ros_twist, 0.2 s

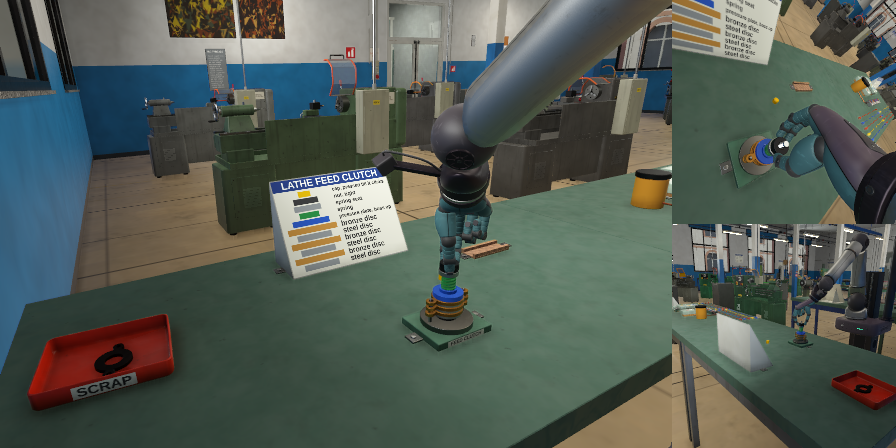R 493 -85 121, 0 0 -100, 62 -78 0, 23, tips 13 28 124, 24 66 125, 6 66 125, -10 43 56, -22 42 51. Base. Camera 73 385 395, 80 -50 -32, -54 -84 -3

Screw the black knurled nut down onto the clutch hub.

twist: {linear: {x: 0.000, y: -0.001, z: 0.003}, angular: {x: 0.00, y: -0.02, z: -1.99}}
gripper: {position: 0.006}
thumb: {thumb_x: 0.008, thumb_y: 0.033, thumb_z: -0.009}
index: {index_x: -0.001, index_y: -0.013, index_z: -0.002}
middle: {middle_x: -0.002, middle_y: -0.016, middle_z: -0.006}
ring: {ring_x: 0.000, ring_y: 0.000, ring_z: 0.000}
little: {little_x: 0.000, little_y: 0.000, little_z: 0.000}
cmd_vel: {linear: {x: 0.000, y: 0.000}, angular: {z: 0.00}}
